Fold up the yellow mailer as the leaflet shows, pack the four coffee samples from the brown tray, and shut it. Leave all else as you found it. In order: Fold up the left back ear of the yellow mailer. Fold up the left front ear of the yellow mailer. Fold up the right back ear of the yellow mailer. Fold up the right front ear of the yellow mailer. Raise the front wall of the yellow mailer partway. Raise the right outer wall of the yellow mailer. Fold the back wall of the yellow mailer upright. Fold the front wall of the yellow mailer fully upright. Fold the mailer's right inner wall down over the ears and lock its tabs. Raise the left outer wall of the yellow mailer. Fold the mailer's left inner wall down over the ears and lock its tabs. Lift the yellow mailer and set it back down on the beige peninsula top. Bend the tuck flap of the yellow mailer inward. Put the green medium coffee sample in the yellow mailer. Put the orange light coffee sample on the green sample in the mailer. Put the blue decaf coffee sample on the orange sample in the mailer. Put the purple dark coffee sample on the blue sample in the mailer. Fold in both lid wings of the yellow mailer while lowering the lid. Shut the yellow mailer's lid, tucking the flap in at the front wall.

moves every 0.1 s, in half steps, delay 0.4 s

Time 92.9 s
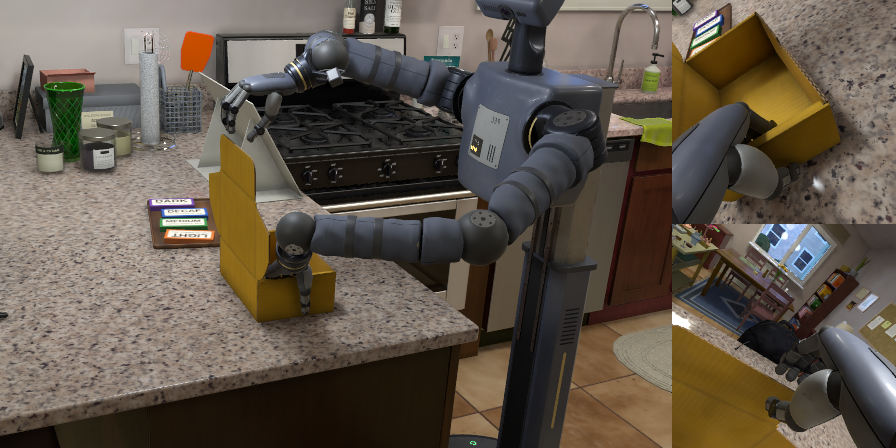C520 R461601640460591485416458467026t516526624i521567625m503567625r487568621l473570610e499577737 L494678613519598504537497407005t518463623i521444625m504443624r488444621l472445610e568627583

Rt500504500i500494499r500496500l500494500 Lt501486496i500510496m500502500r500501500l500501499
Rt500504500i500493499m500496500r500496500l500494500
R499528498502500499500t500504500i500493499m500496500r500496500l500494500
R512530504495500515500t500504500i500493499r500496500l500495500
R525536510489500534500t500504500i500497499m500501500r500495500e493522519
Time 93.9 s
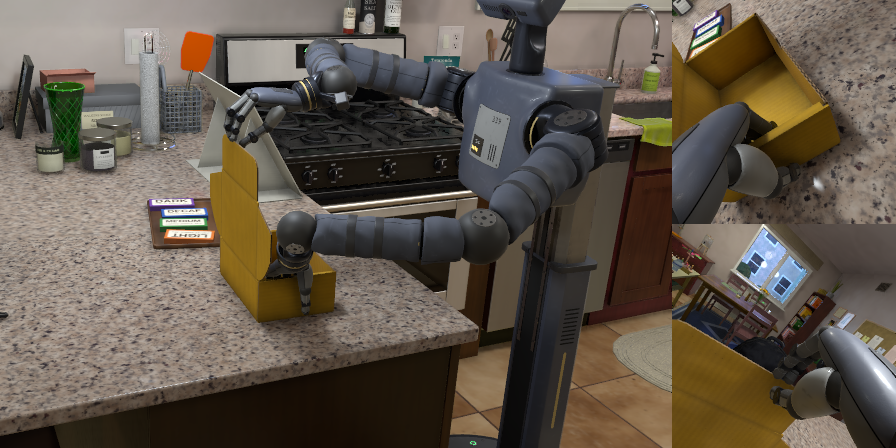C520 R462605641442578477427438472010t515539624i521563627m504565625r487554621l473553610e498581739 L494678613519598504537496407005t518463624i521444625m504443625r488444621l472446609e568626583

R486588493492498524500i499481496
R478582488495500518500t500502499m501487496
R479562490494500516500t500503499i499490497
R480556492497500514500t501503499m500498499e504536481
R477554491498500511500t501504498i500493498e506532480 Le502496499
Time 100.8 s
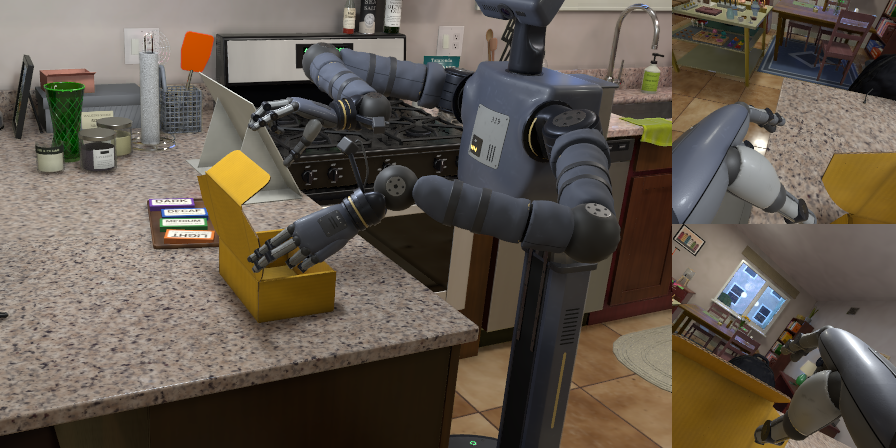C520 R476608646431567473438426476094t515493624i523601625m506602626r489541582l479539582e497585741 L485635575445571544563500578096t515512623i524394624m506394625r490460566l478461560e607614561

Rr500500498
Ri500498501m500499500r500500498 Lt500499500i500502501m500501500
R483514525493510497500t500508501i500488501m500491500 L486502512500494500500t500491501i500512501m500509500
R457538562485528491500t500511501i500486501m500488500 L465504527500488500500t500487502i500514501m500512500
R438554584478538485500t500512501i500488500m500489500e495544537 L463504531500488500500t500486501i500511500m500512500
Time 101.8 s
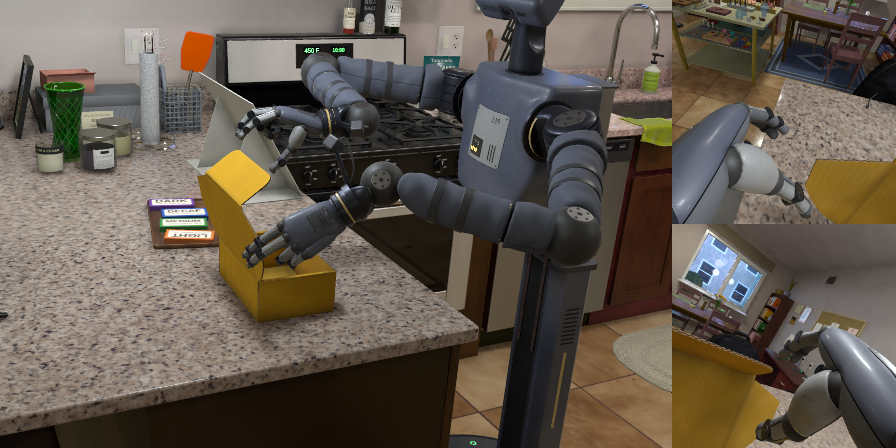C520 R466616660431569479429429499077t515500624i524591625m506594625r490540566l479539560e496591747 L479636579442571540557500582077t515500625i524409626m506407625r490460566l478461560e600616563

R432566578474550481500t500502500i500499500m500498500r500501500l500501500e505540518 Lt500488500m500504500
R433568580472550483500t501510499i500494500m500494499r500500499l500500499e506540513 Lt500494500m500501500
R435568576472550483500t500498500i500501500m501500500r500500501l500500501e507540510 L500500500t500498499i500503499m500505499r500499499
R437568575472548483500t500497500m500501500e507538507 Lt500497500i500501500m500501500r500499500
R438570574472548483500e508536505 Lt500496500i500502500m500502500
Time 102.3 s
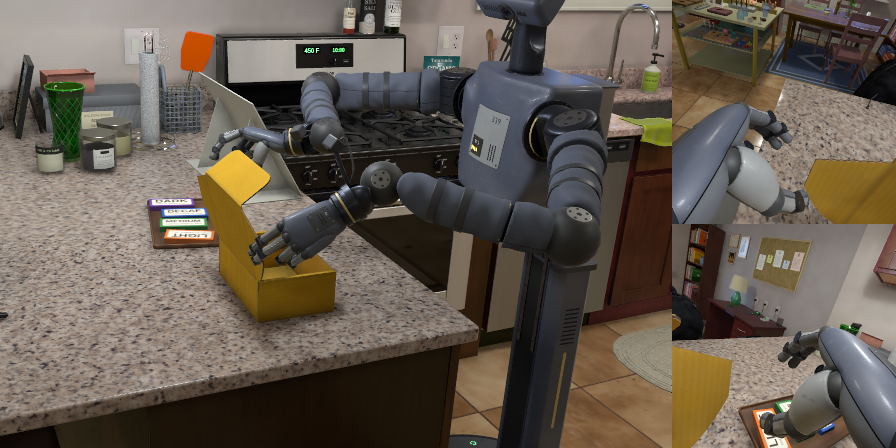C520 R448634683436576491430447548058t515511625i524584625m506585625r490540566l479539559e496604755 L480636579442571540557500582053t515491625i524423626m506422626r490460566l478461560e600616563

R438572574473546484500e506530498 Lt501489499i500504499m500504499r500500498l501500498
R438576574475544483500r500500499e505526492 Lt500498500i500499500m500499500r500501500l501500500
R440576573475544483500 Lr500500501
R457556552481534489500 Ll500500501
R483524521
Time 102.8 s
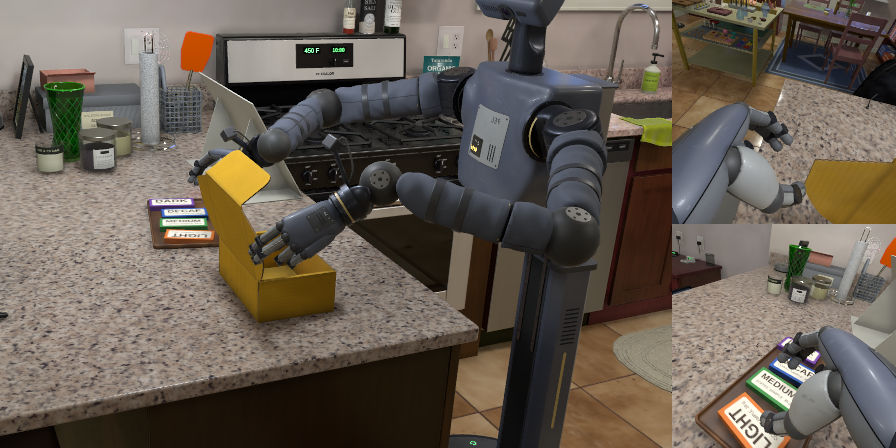C520 R431654704447585496456476586059t515510624i524584625m506584625r490540567l478539560e498615758 L479636579442571540557500582043t515483624i524426626m506425625r490459566l478461560e600616563

R498502501500502500500
R502496499
hold
hold
R500520500500498500500
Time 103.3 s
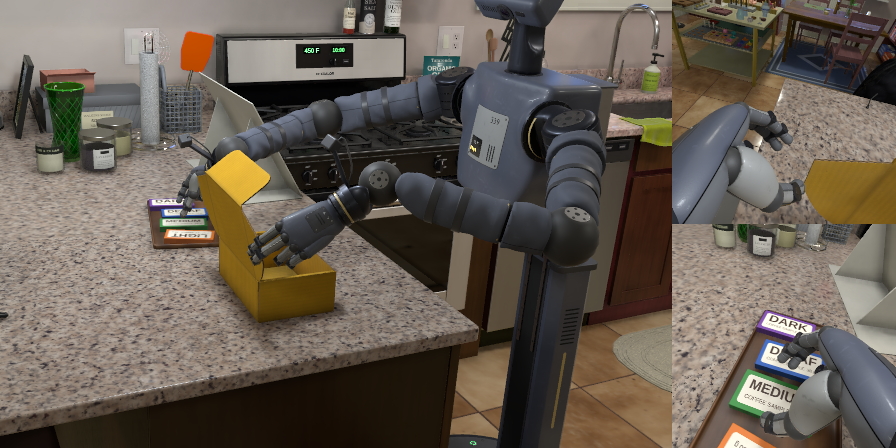C520 R420668717455589496481494598060t515510624i524584625m506585625r490540566l478539560e499621755 L479636579442571540557500582042t515482624i524425626m506424625r490460566l479461560e600616563

R501538497500496500500
R501538497
R502530499
R500524500
R500522500
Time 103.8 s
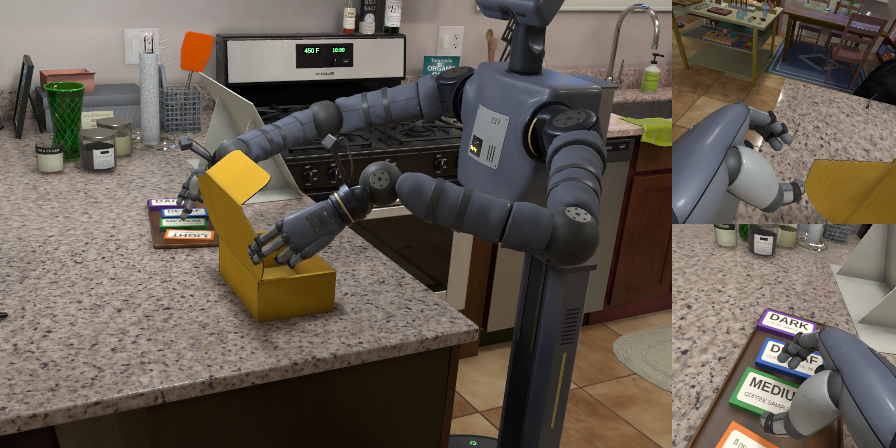C520 R420671717455589496480494598060t515510624i524584625m506585625r490540566l478539560e499621754 L479636579442571540557500582043t515482624i524425626m506424625r490460566l479461560e600616563

hold
hold
hold
R500504500t499504500i500496500m500496500
Rt499511500i500489500m500488500
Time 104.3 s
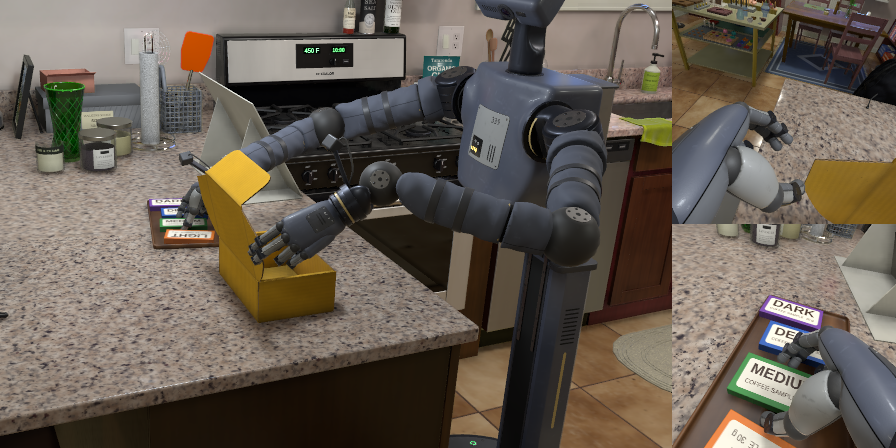C520 R420678717454589496479494598059t515510624i524584625m506584625r490540566l478539560e501625753 L480636579442571540557500582043t515482624i524425626m506424625r490460566l479461560e600616563

Rt500505500i500498500m500498500l501500499
Rt500510499i500498499m500498499r500500498l501500498
Rt500515498i499496499m500497499r500500497l501500497
R499504503t500514498m500495499r500500497
Rt499514498i499491500m500492499r500500497l500500497
Rr500500497
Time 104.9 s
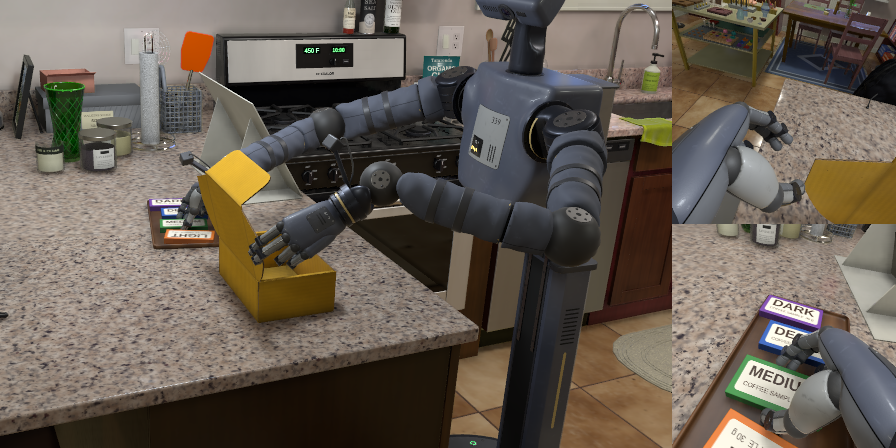C520 R421678717454589496479494598052t516513625i524580626m506580625r490540566l479539559e501625753 L480636579442571540557500582043t515482624i524425626m506424625r490460566l479461560e600616563

Rr500500497l500500498
Rt500514498r500500497l500501498
hold
R500498500r500501497l500501498
R500472500
R500442500500496500500e492470517
R507428496500486500500i500494499m500492498r499501499l500501498e493464533
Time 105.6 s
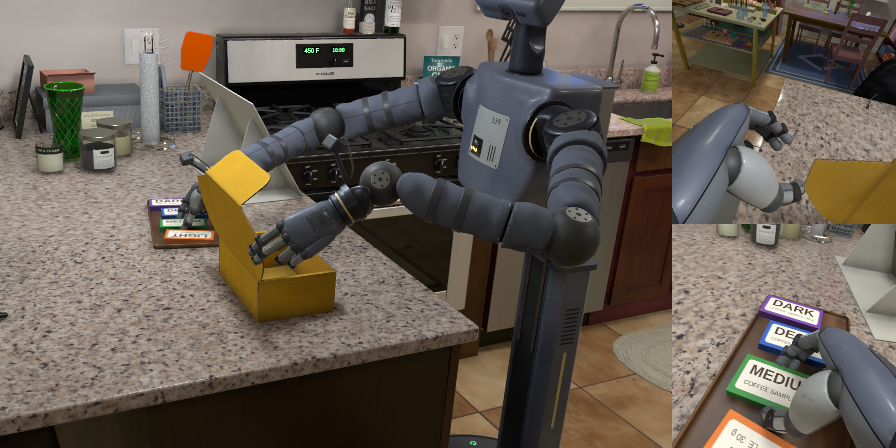C520 R420678717454589496479494598049t516515624i524579626m507579625r490540559l479540554e501625753 L480636579442571540557500582043t515482624i524425626m506424625r490460566l479461560e600616563

R520430487502474499500t500515498m500489498e499470546
R546434465502460499500e503476553
R572436441501448497500r500502499e504476550
R588446423501444497500e504478538
R595456414502444499500e501484521
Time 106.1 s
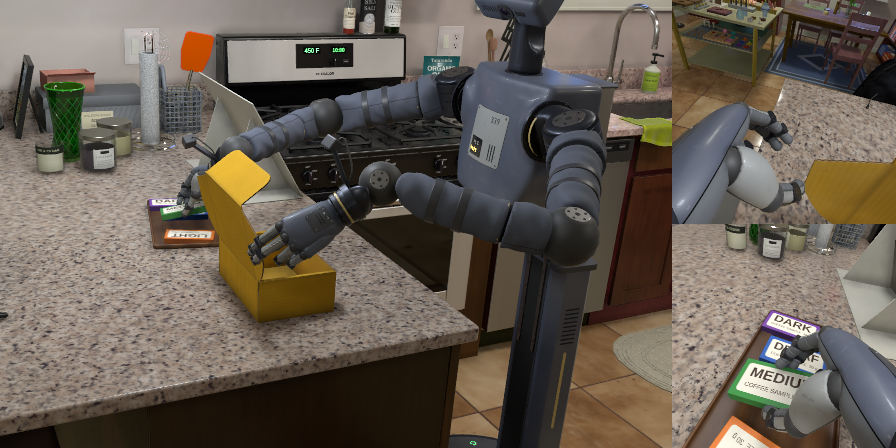C520 R422666716455589493472493596046t516516624i524575625m506580625r490541557l478541551e500620757 L479636579442571540557500582043t515482624i524425626m506424625r490460566l479461560e600616563

R593468415503452498500e498490501
R587478417502458496500e496496486
R581484416501462497500e494498476
R579488413499464498500e491498465
R575494406501462497500e491502453
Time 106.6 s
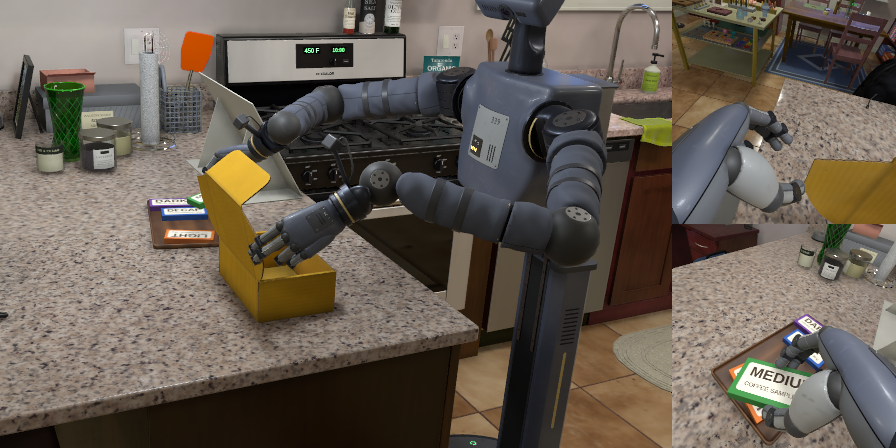C520 R443651697464590474430492571046t516516624i524575625m506580626r490543556l478542550e500614768 L479636579442571540557500582043t515482624i524425626m506424625r490460566l479461560e600616563

R569500397502462499500e491502442
R561508381502462499500e492502422
R552514368501460497500e497508411
R539520374501460497500e502510420
R529526395500462500500e506512439
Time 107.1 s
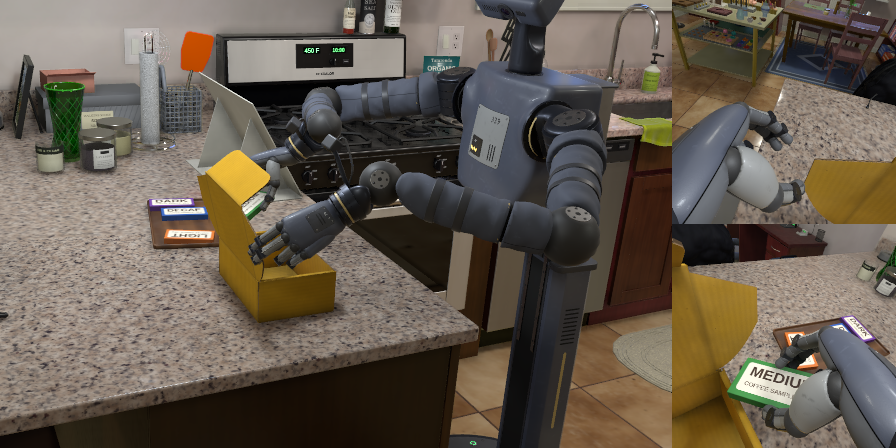C520 R465648671477591465409493541046t516516624i524575625m506580626r490543556l478542550e498614760 L479636579442571540557500582043t515482624i524425626m506424625r490460566l479461560e600616563

R516536437500470500500e506518470
R505550475499480498500e505522497
R498570497e507532507
R497584502e512542504
R499580503500500500500e513538501
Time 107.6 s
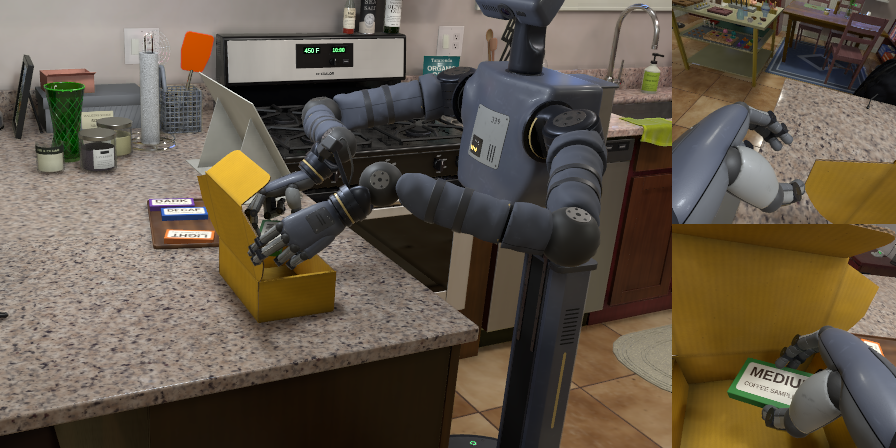C520 R478653639492592461400494506046t516516624i524575625m506580626r490543556l478542550e498616739 L479636579442571540557500582043t515482624i524425626m506424625r490460566l479461560e600616563

R501562502
R500542500
R500526500
R501514502
hold
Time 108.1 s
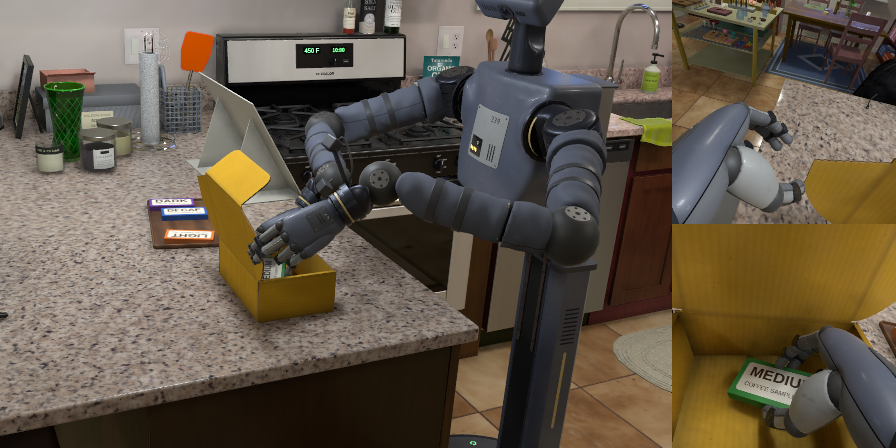C520 R478673638495592460400495500046t516516624i524575625m506580626r490543556l478542550e500624738 L479636579442571540557500582043t515482624i524425626m506424625r490460566l479461560e600616563

hold
Rt500511499i499497500m500491498
R500502500t500504500i500499500m500497499
Rt500499500i500501500m500501500
R500492500t500498500i500503500m500502500
R500454500t500497500i500504500m500503500
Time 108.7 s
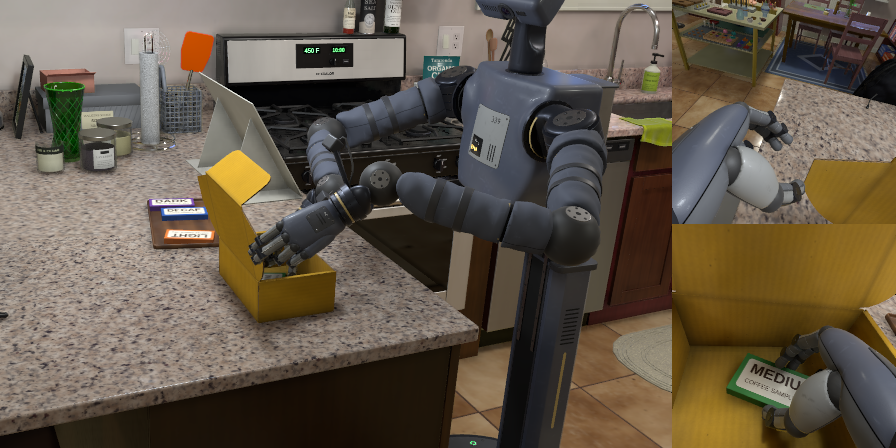C520 R478677638494591460400494500046t516516624i524575625m506580626r490543556l478542550e502628738 L479636579442571540557500582043t515482624i524425626m506424625r490460566l479461560e600616563

R498414501t500496500i500505500m500504500e484454501
R500402500t500492500i500510501m500507500r500498504l500499504e483448499
R501414502503498501500m500504500r500499503l500499503e487456499
R499434503512492504500t499495500r500498507l501498506e490456492
R499452506523484506500r500499504l500499502e491452489
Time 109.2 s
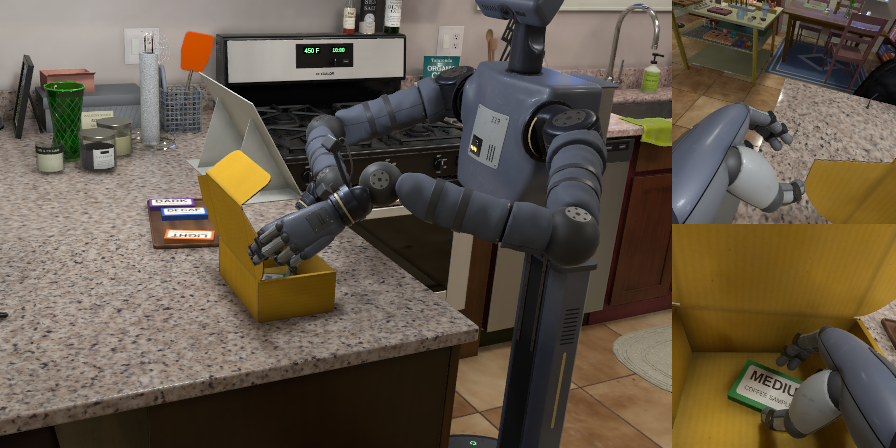C520 R478671638495591460400494500053t516513625i524578625m506584626r490543556l478542550e501626738 L479636579442571540557500582043t515482624i524425626m506424625r490460566l479461560e600616563

R497464521537476509500r500500504l501498503e491448494
R494468538546470513500r500500502l501499503e492446503
R490472554549468513500r500500502e493446512
R486478566550468515500r500500502e494448523
R477484570550468515500r500500502l500500501e495452525
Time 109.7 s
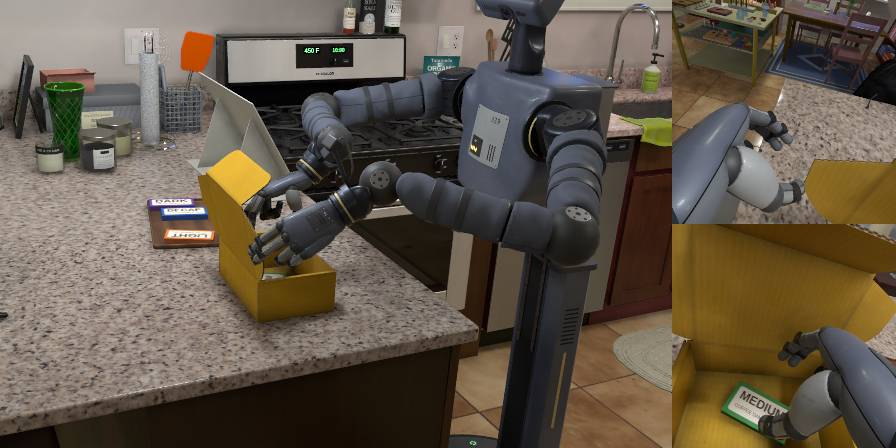C520 R478652640495596472401492491067t515506625i524587626m506588626r490541562l478540556e498613737 L479636579442571540557500582043t515482624i524425626m506424625r490460566l479461560e600616563

R469490570549468513500r500499501
R461500571535460510500
R449510576519452507500
R437524587507444503500e514508627
R429538596503440501500e525512634
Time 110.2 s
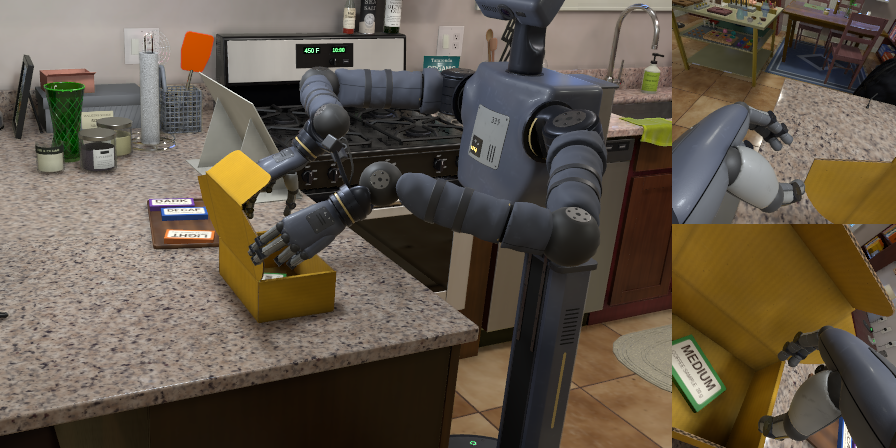C520 R473646658483597515410491457068t515505625i524588626m506588626r490541566l479539559e496599741 L479636579442571540557500582043t515482624i524425626m506424625r490460566l479461560e600617563

R425546597500438500500e534512621
R427548586500440500500e531504592
R433540563500450500500
R442532543498458501500
R445528533498462501500
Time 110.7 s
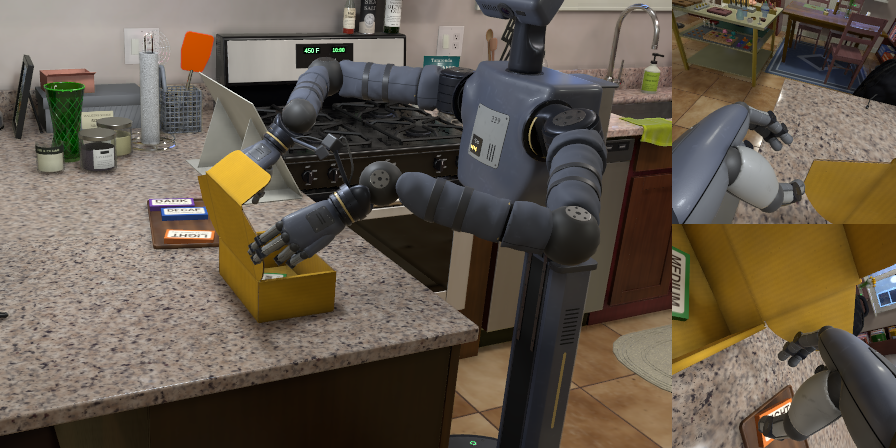C520 R456652681470594517443496418068t515505625i524588626m506588626r490540566l479538559e499597768 L479636579442571540557500582043t515482624i524425626m506424625r490460566l479461560e600616563

R440530529500464500500
R437530524500462500500e490554471
R437532520501462502500e488564456
R452528515501468502500e489550454
R477514505498484501500
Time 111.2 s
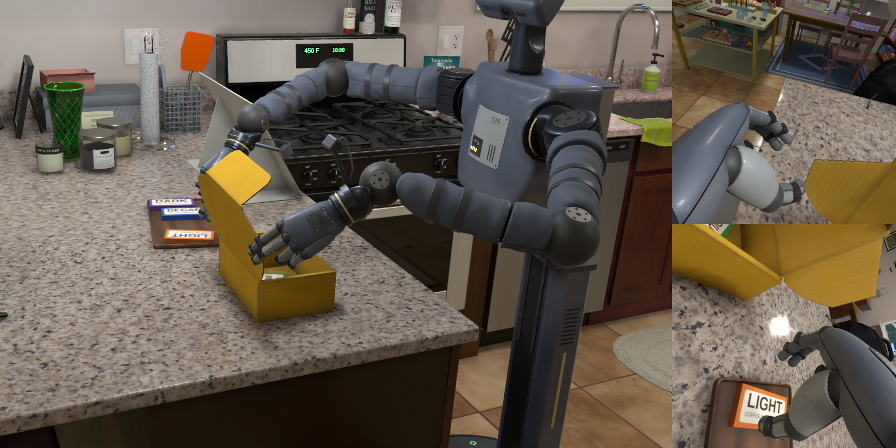C520 R439662695466594502482495402068t515505625i524588626m506588626r490540566l479538559e504600781 L479636579442571540557500582043t515482624i524425626m506424625r490460566l479461560e600616563

hold
R501498502501500502500
hold
R501510502
R502530499
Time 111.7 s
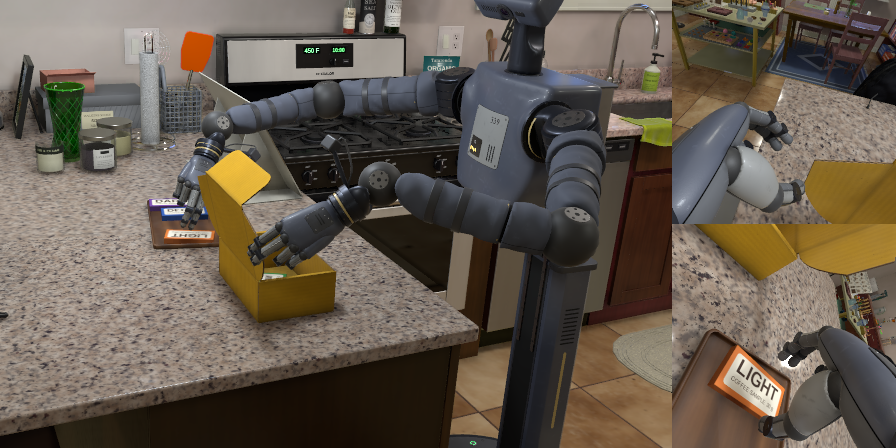C520 R427668699467594493507494400068t515505625i524588626m506588626r490540566l479538559e501612772 L479636579442571540557500582043t515482624i524425626m506424625r490460566l479461560e600616563

R502540499500498500500
R502536499
R502524506
R498510516
R499506517
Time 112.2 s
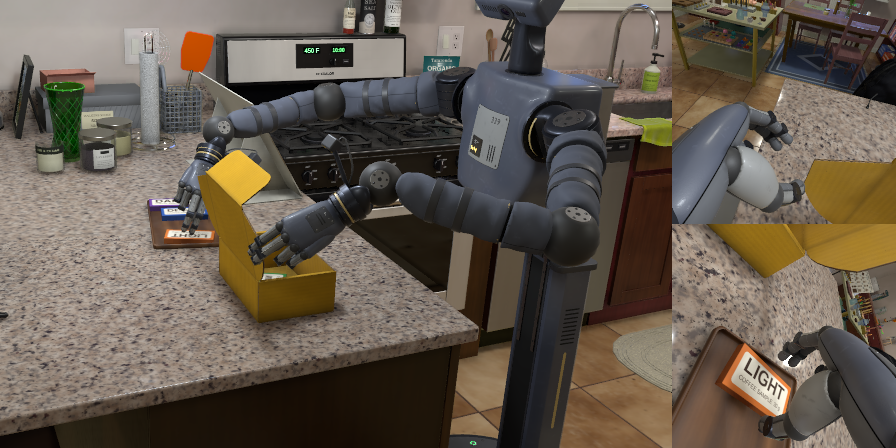C520 R427672699466594493507495400068t515505625i524588626m506588626r490540566l479538559e502614772 L479636579442571540557500582043t515482624i524425626m506424625r490460566l479461560e600616563

R501512504
R501514494
hold
R501504497i500502499m500500499
Rt501506500i500499500m500497499r500500499l500501500
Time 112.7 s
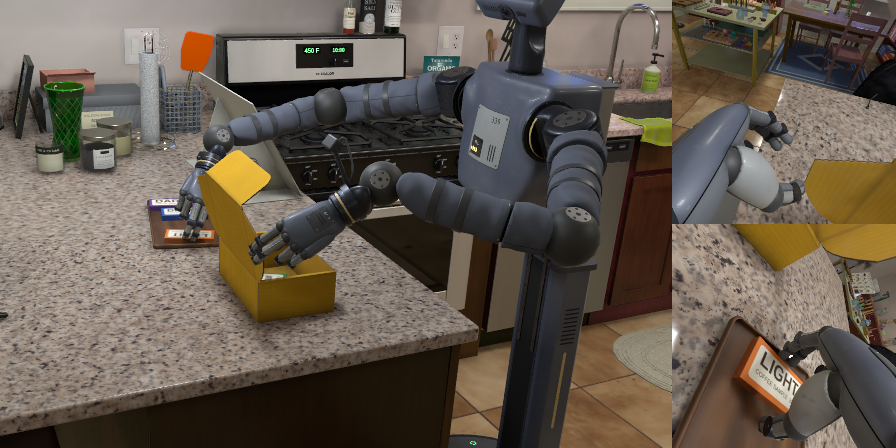C520 R427677701466594493507495400068t515505625i524588626m506588626r490540566l479538559e502617772 L480636579442571540557500582043t515482624i524425626m506424625r490460566l479461560e600616563

Rt501512500i500497500m500494499r500500497l501501498
Rt502516499i499494500m500493499
Rt502515499i499493499m500493499r500500497l501500497
Rt502513498i500491499m500492499r500500497
Rt501512498i500492499m500491499l500500498
